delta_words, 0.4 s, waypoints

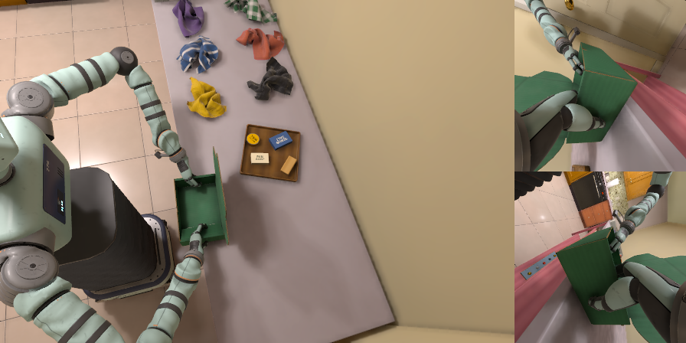R -72 1145 239, 41 87 28, -21 -21 96, 42, tips 13 31 105, 18 88 105, 3 84 105. L -124 1154 481, 48 88 5, -32 12 94, 3, tips 8 -46 102, 17 -60 104, 4 -63 105. Base. Camera 1180, 9 91 41, 99 -10 0

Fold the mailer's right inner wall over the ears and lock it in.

R down 2 away 2 tipnear 2 cw 1 tipleft 2 close 37t505534479i499472503m500484499 L down 4 tipaway 1 close 3t508472482i500519494m500510497 B500500500
